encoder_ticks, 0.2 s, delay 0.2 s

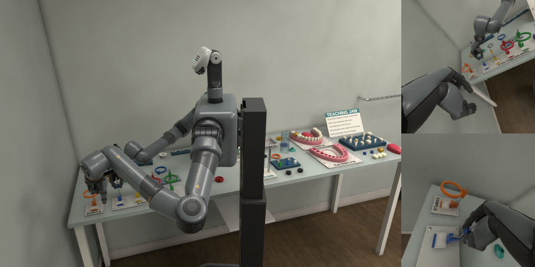R joints 37 35 -62 104 15 -76 82, 563 -35 936, -2 11 -99, 99 -13 -4, 1, tips 15 33 123, 24 57 125, 6 45 63, -14 43 57. L joints 0 65 10 127 88 -78 -21, 469 299 1108, 0 0 -100, -59 81 0, 13, tips 17 -26 123, 25 -67 125, 6 -44 75, -13 -41 67. Torso joints 768. Base. Camera -25 1178 1754, 11 -91 -40, -99 -10 -4
2466,2446,1344,3235,2222,1188,2979,1,15,33,123,24,57,125,6,45,63,-14,43,57,2049,2789,2161,3490,3054,1161,1806,13,17,-26,123,25,-67,125,6,-44,75,-13,-41,67,768,0,0,2048

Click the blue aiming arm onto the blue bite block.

2466,2445,1344,3234,2221,1188,2979,14,16,25,123,26,66,125,6,43,72,-14,42,61,2049,2788,2161,3490,3054,1161,1806,13,17,-26,123,26,-67,125,6,-44,74,-13,-40,66,768,0,0,2048
